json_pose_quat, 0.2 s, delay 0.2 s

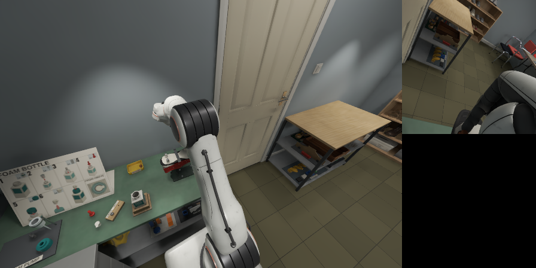R 599 -139 212, -3 -5 -100, -41 -91 6, 1, tips 23 50 176, 23 81 178, 10 64 89, -14 61 80, -31 59 72. Base. Camera 17 117 835, 67 -36 -65, -47 -88 0
{"arm": {"position": [0.599, -0.139, 0.212], "rotation": [0.028, 0.977, -0.212, -0.010], "gripper": 0.001, "thumb": [0.023, 0.050, 0.176], "index": [0.023, 0.081, 0.178], "middle": [0.010, 0.064, 0.089], "ring": [-0.014, 0.061, 0.080], "little": [-0.031, 0.059, 0.072]}, "base": [0.000, 0.000, 0.000]}

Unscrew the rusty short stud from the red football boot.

{"arm": {"position": [0.600, -0.141, 0.212], "rotation": [0.031, 0.996, 0.081, 0.000], "gripper": 0.000, "thumb": [0.023, 0.070, 0.170], "index": [0.025, 0.062, 0.170], "middle": [0.009, 0.064, 0.089], "ring": [-0.015, 0.060, 0.080], "little": [-0.030, 0.059, 0.073]}}
